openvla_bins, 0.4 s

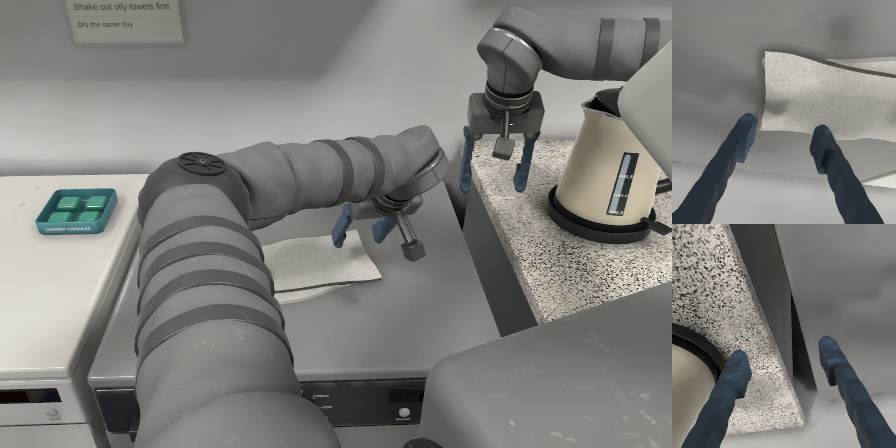R 252 -70 954, 8 63 77, -100 1 9, 70. L 38 16 990, -24 39 89, -95 10 -30, 56. Camera 1497, 0 -82 -57

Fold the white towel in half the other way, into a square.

129 128 129 128 128 128 144 128 129 129 128 128 128 115
